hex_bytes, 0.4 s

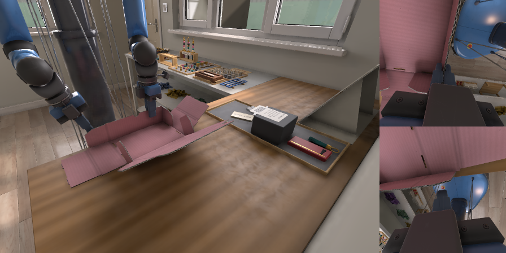R -344 346 541, 30 94 19, -77 35 -54, 0. L -151 341 652, -2 100 3, -64 -4 77, 6. Base. Camera 1158, 0 53 85, 100 0 0

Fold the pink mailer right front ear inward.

9DC80685F7AB81773FFFF800800800800800800FFF800800800
